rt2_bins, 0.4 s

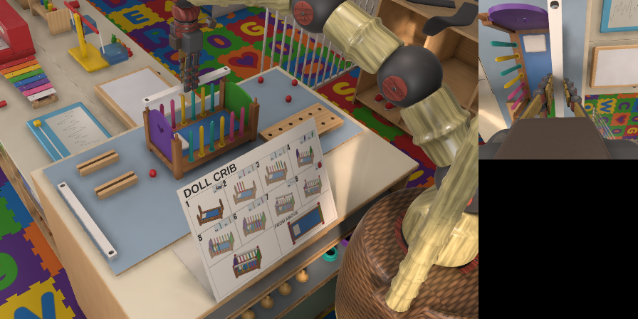R 811 189 205, 0 0 -100, 100 9 0, 21. Base. Camera -225 736 1037, 58 -42 -70, -55 -84 5

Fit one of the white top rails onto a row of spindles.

0 128 129 120 128 128 128 255 128 128 128
